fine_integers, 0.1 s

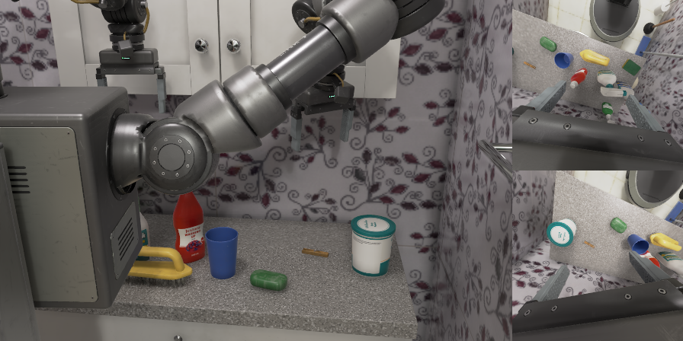R 436 -488 355, 15 5 -99, -47 88 -3, 110. L 448 -90 423, 0 0 -100, 0 100 0, 110. Camera -600 -401 669, 94 5 -35, 4 -100 -1
43569,-48778,35532,-7296,28891,189,11000,44802,-9028,42337,-22,-31410,-19,11000

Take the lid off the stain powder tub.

43442,-50654,32176,-11525,26321,-406,11000,44819,-8970,42345,-18,-31411,-13,11000
